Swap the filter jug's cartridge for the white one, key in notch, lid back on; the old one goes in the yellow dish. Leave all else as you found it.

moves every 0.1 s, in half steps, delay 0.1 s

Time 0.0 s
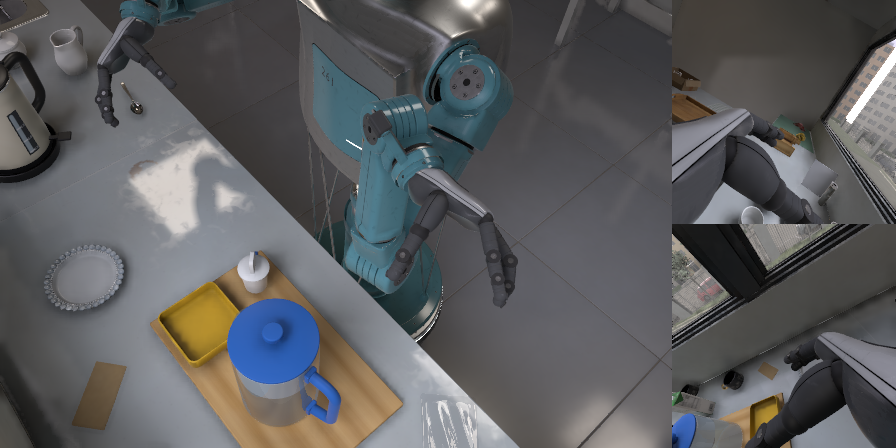C554 R424675438546540421413540470096t515488623i521606624m504606625e418696537 L534645335475527407404509528096t515512623i521394624m504394625e524708383

hold
B500500506
B500500520
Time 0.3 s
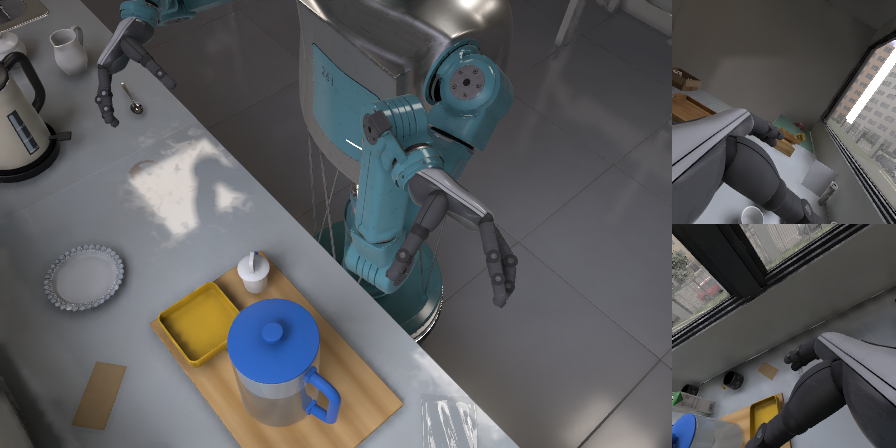C554 R424675437546540421413540470096t515488623i521606624m504606625e418696537 L534645335475527407404509528096t515512623i521394624m504394625e524708383

B500500537
B500500550
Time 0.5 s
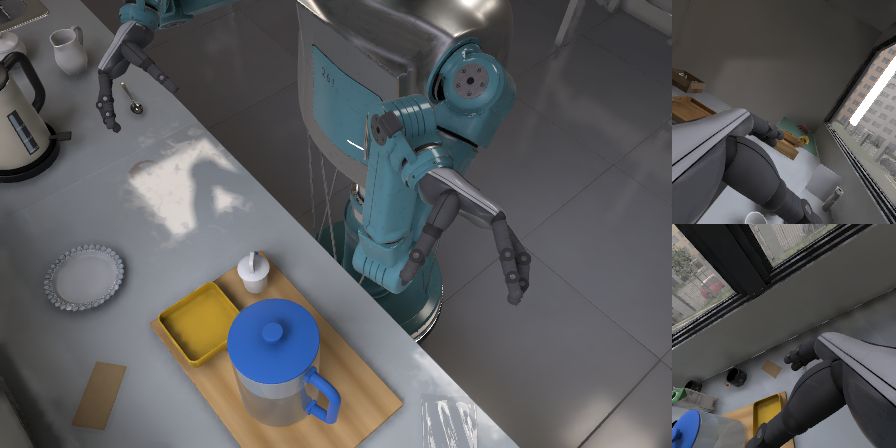C554 R426675433549540423415540466096t515488623i521606624m504606625e416696533 L540645335479527406403509524096t515512623i521394624m504394625e526708383

B500500557
B500500557
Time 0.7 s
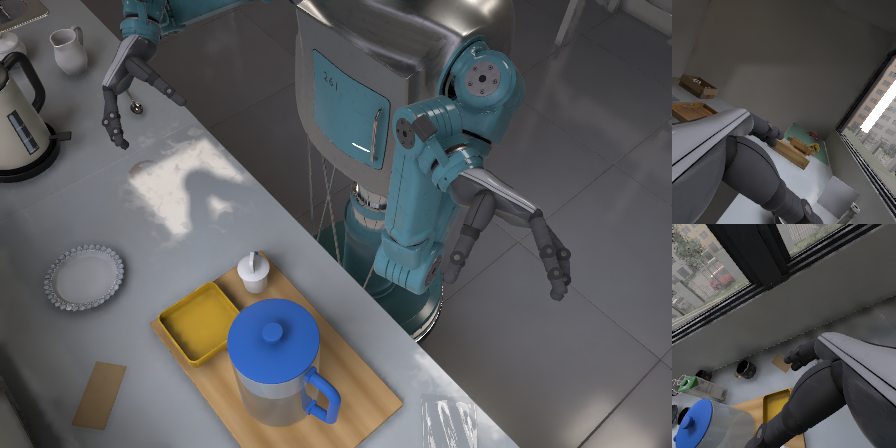C554 R431675424556540427418540459096t515488623i521606624m504606625e413696524 L553645336487527405402509516096t515512623i521394624m504394625e535708383

B500500550
B500500537
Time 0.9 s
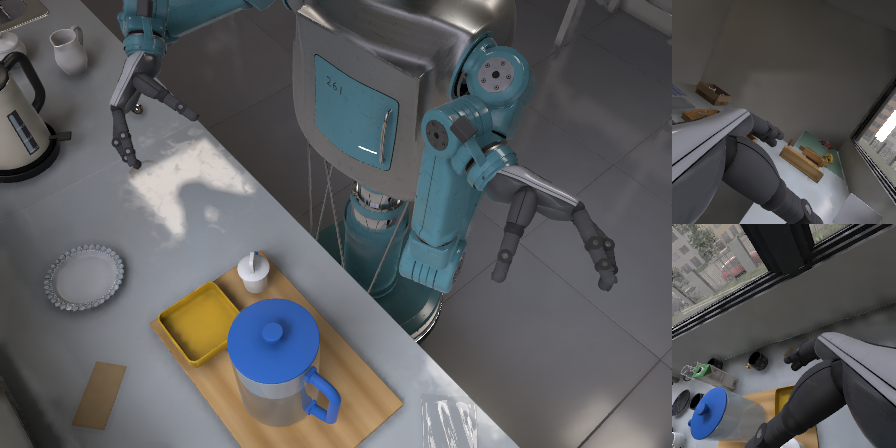C554 R438675415562540433422540452096t515488623i521606624m504606625e411696513 L567645338496527404401509507096t515512623i521394624m504394625e545708383

B500500519
hold
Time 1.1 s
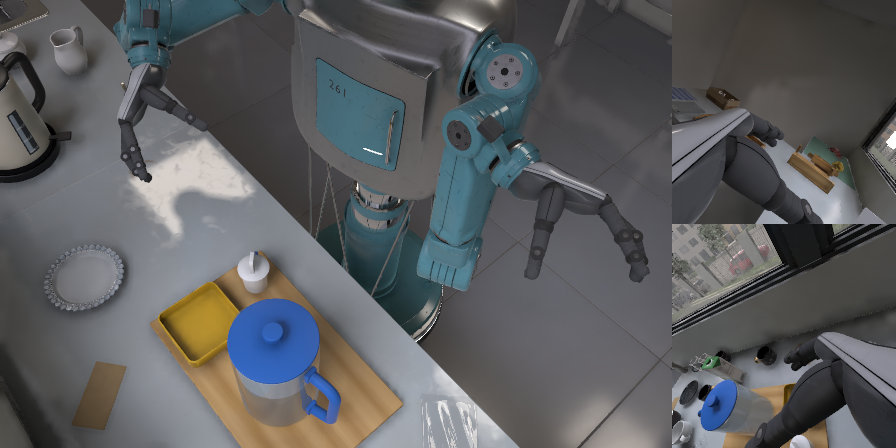C554 R442675410565541436424540448096t515488623i521606624m504606625e410696505 L575645340500527404400509502096t515512623i521394624m504394625e551708384

hold
hold
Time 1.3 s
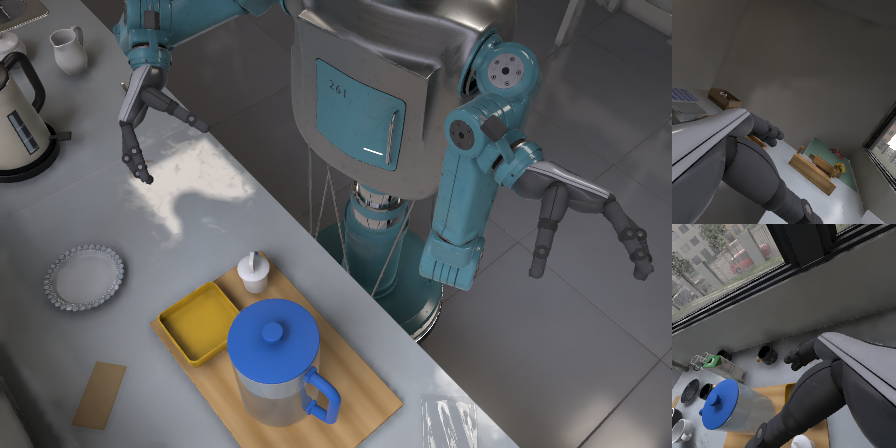C554 R442675410565540436424540448096t515488623i521606624m504606625e410696504 L575645340501527404400509502096t515512623i521394624m504394625e552708384

hold
R503502497501500502500 L498502499500502500500
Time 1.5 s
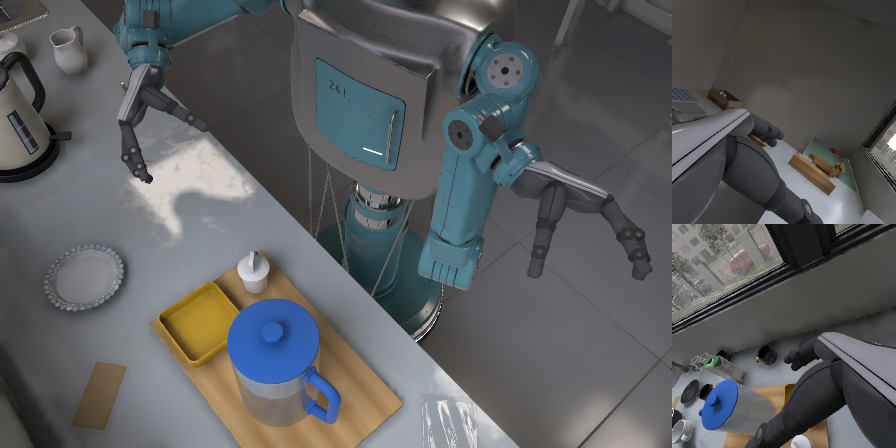C554 R441675410565540436424540448096t515488623i521606624m504606625e410696504 L574645340500527404400509502096t515512623i521394624m504394625e552708384

R514508484502496508500t500506501i500494501m500494500 L479510499503508497500t500494501i500506501m500506500
R531514467504492515500t500511501i500489501m500488500 L460520496507518494500t500489501i500511501m500512500
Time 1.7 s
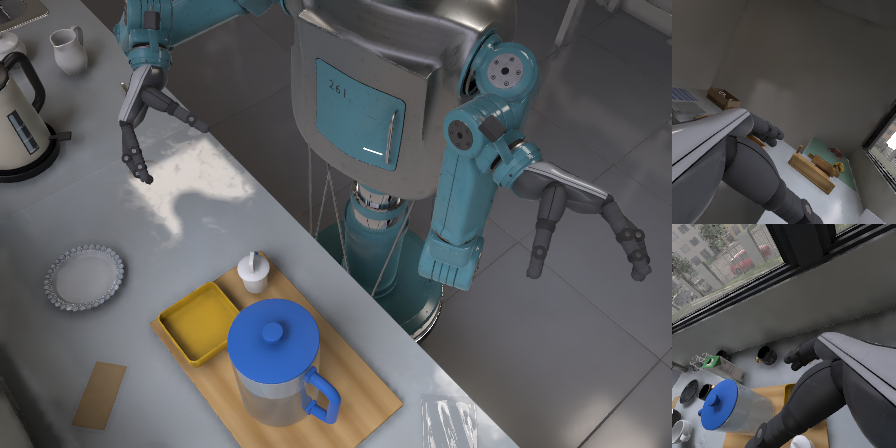C554 R442675410565541436424539448096t515488623i521606624m504606625e410696504 L574646340499527404400509503096t515512623i521394624m504394625e552708384

R545522451508488523500t500511501i500488501m500488500 L440528493513526493500t500489501i500512501m500512500
R554528440510484528500t500512500i500488500m500488500 L430534492514530490500t500488500i500512500m500512500
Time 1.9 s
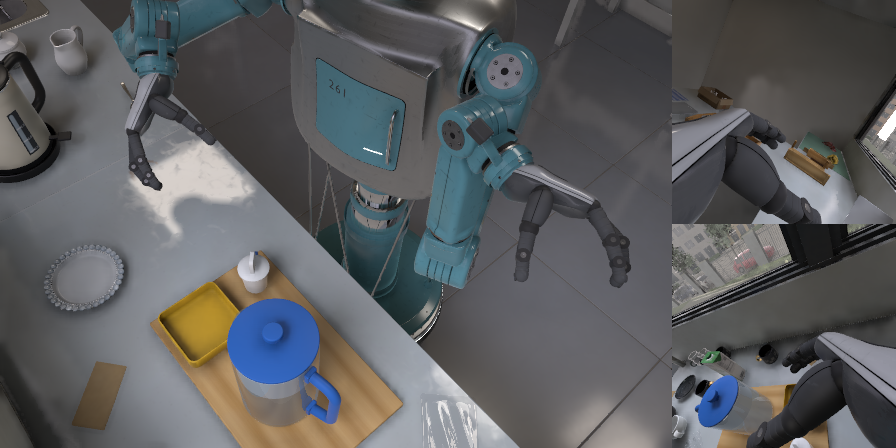C554 R446677405564547439423535446087t515496624i521597626m504598625e410695499 L568648340493530405401512511087t515504624i521403626m504402625e551709386

R559530435508484531500t500512500i500489500m500488500 L424538493514534490500t500488500i500511500m500512500e486520524
R561530434508484531500t500512500i500489500m500488500 L424538495514534490500t500488500i500511500m500512500e488518524
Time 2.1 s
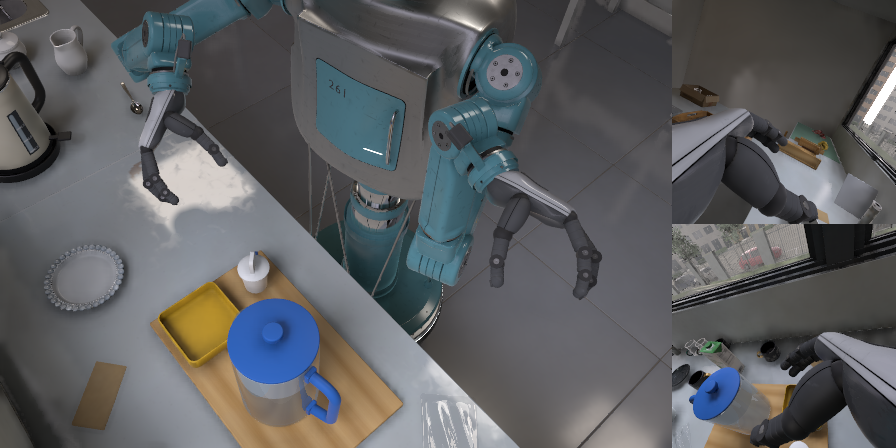C554 R452681399562556445423529442074t515502624i521590626m504592625e412694491 L560652339483536408404515523074t515498624i521410626m504408625e548711388

R561530434508484531500t500513500i500489500m500488500 L425536497516534490500t500488500i500511500m500512500e486516524
R558528437508484529500t500512500i500488500m500488500 L425538497515534488500t500495500i500502500m500501500e486514524
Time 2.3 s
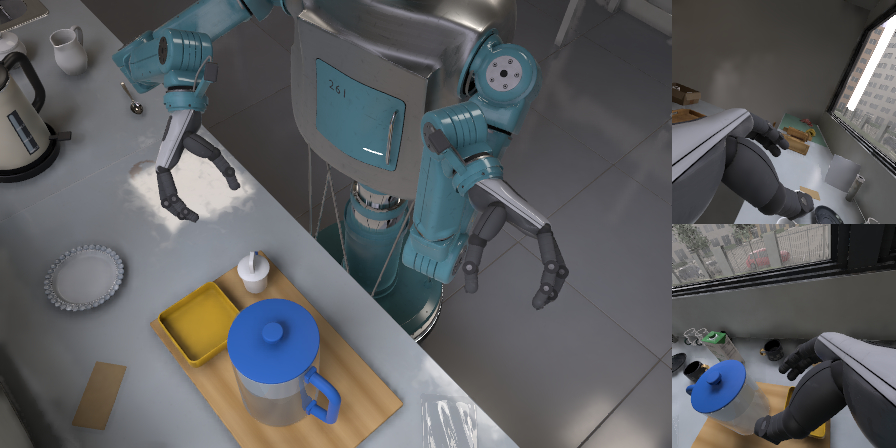C554 R458684392558565451424522439059t515509624i521583626m504584625e415692482 L551657339474542413408517536059t515491624i521417626m504416625e547713391

R547524450506488523500t500510500i500488500m500488500 L427538499514536490500t501486498i500508499m500503499e487514522
R534518466505492517500t500509500i500488500m500488500 L428538501514536490500t500499500i500503500m500503500
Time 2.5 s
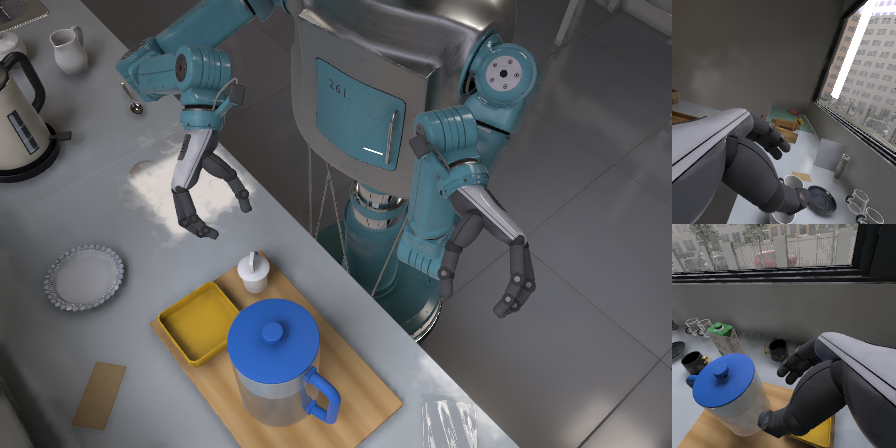C554 R464687386554572456426516435045t515517624i521576626m504577625e418690474 L543661339465548419414518548052t515486624i521420626m504419625e546715394

R518508483503496510500t500509500i500494500m500495500 L428536502514534490500t500496500i500505500m500504500
Rt500503500i500495500m500495500 L428536502516534490500t500487498i500511498m500508499
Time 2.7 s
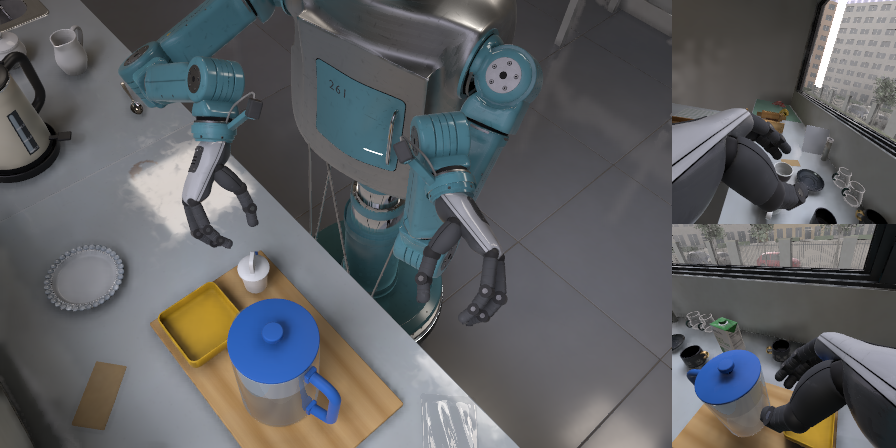C554 R467689383551576459427512433033t515522624i521569626m504569625e421688469 L535665339457553427422518560044t516481624i521424625m504421625e544716396

Rt500503500 L431536504516534490500t500501500i500499500m500501500
Ri500497499m500498499 L433538503514534490500
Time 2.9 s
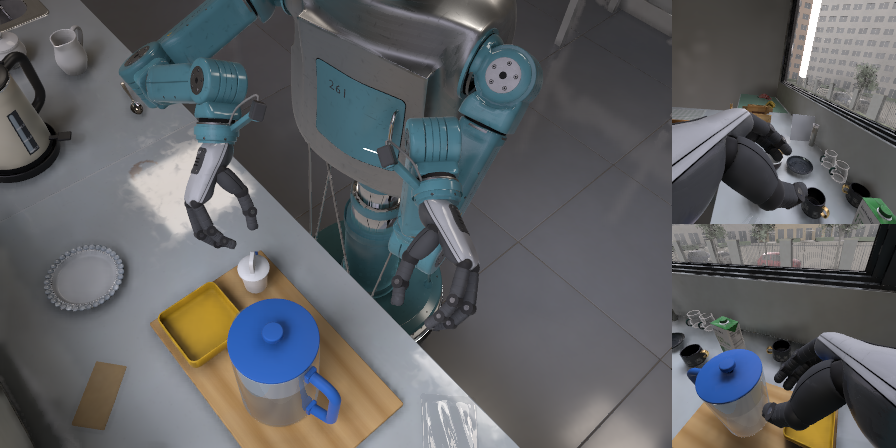C554 R468689383550576459427512433028t515525625i521567626m504568625e422688468 L527669339450559436431517570034t516476623i521429624m504425625e542717398

Rt501509498i500493498m500497499 L433538505514534490500e502506506
Rt500501500i500499500m500499500 L433536505514534490500e514502492
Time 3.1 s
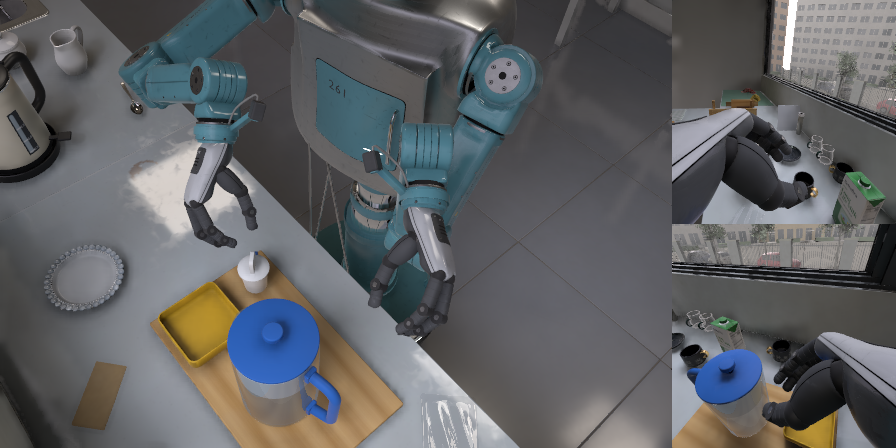C554 R468689383550576459427512433025t515525625i521565625m504566625e422688468 L519674340445564446441516579042t515481624i521424625m504423625e541718400

Rt500506499i500497500m500498500 L434536507514534490500e511500493
Rt499498501i500504501m500501501 L434538509514534490500
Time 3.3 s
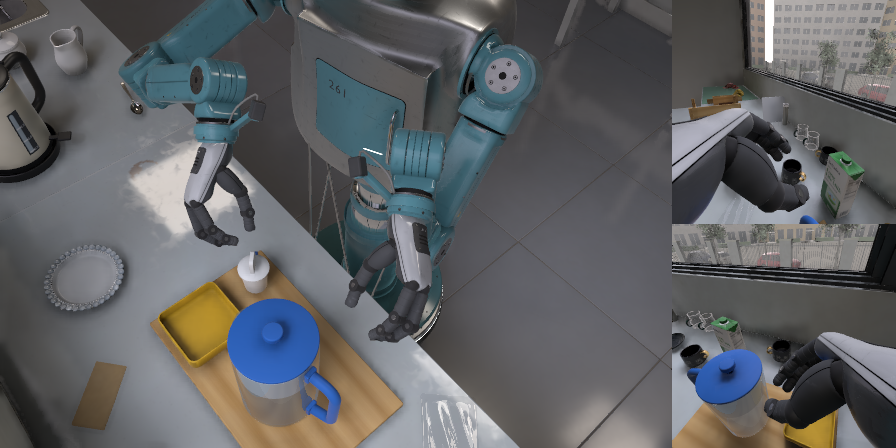C554 R468689383550576459427512433020t516529624i521563625m504565625e422688468 L512678341442569456452514586045t515483624i521423625m504423625e542718399

L435538511516534490500
Rm500501500 L435538513514534490500e498496499
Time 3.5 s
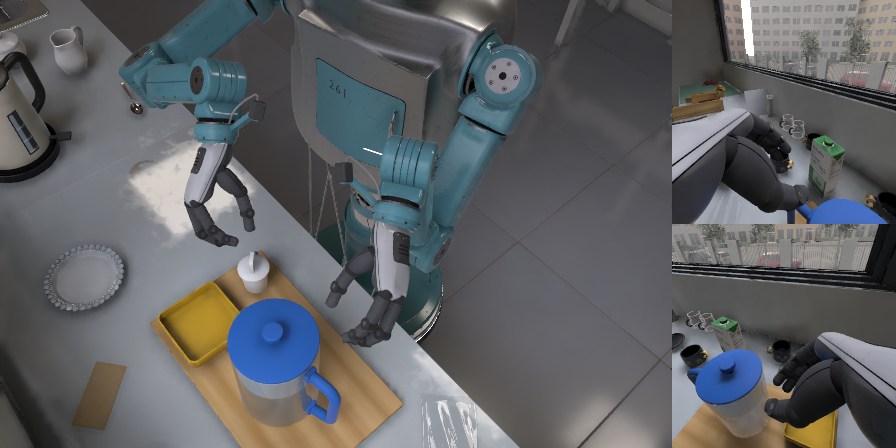C554 R468689383550576459427512433020t515529624i521564625m504565625e422688468 L505682343440573468463511592045t515483624i521423625m504423625e542718400

Rt500499500i500501500 L438536514514534490500e516496483
L441536513514534490500e524492473
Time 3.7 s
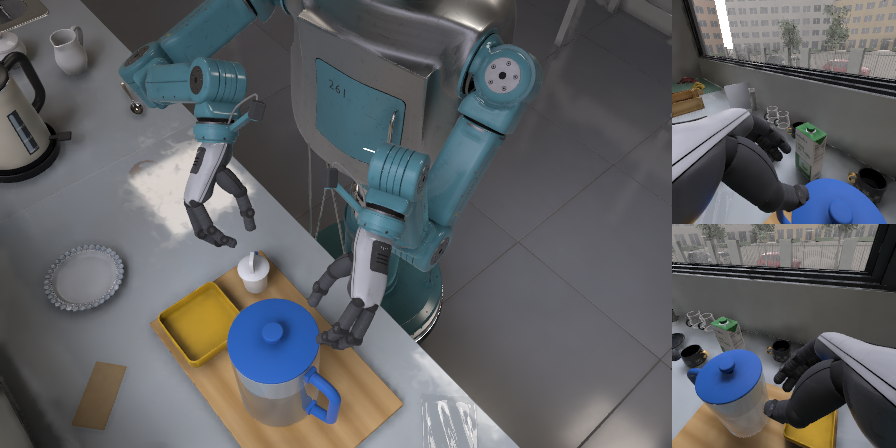C554 R467689383550576459427512433023t515528625i521566625m504566625e422688468 L498686345440577479476507597045t515483624i521423625m504423625e542718400

L453528510513528493500e522492473
L467520509507518494500e519492478
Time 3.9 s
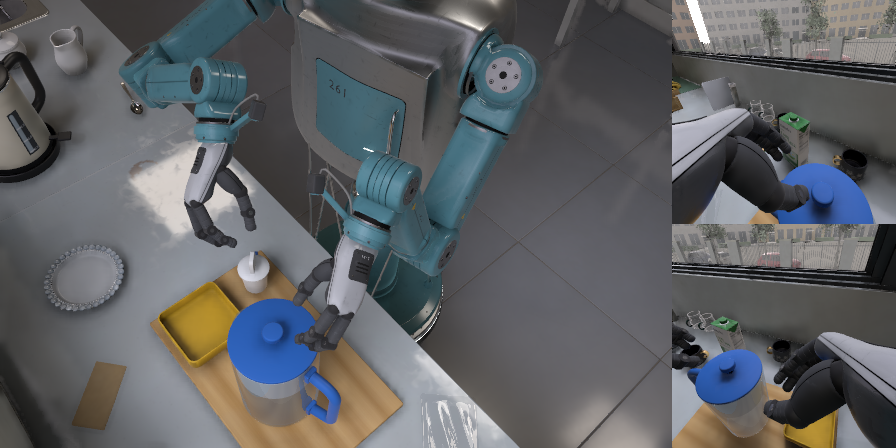C554 R468689383550576459427512433023t515528624i521566625m504566625e422688468 L492690347441580491488502599045t515483624i521423625m504423625e544717397

L483510505503510497500e513496488
hold
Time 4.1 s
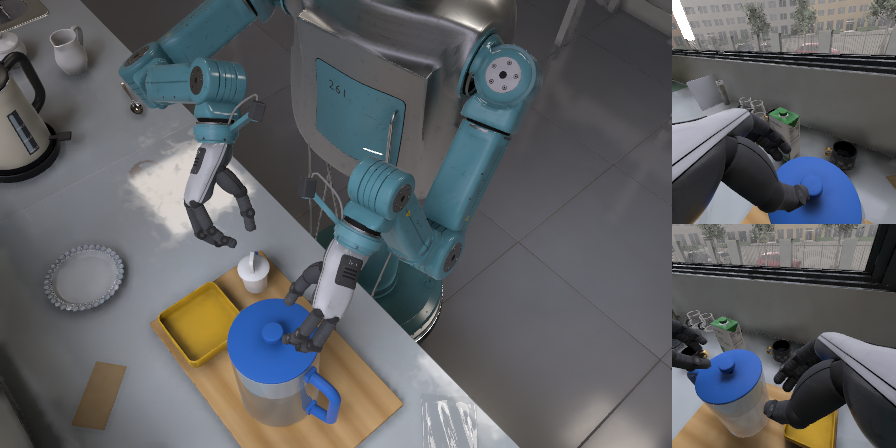C554 R467689383550576459427512433023t515528624i521566625m504566625e422688468 L489692348442582496493501600045t515483624i521423625m504423625e546716395

hold
hold
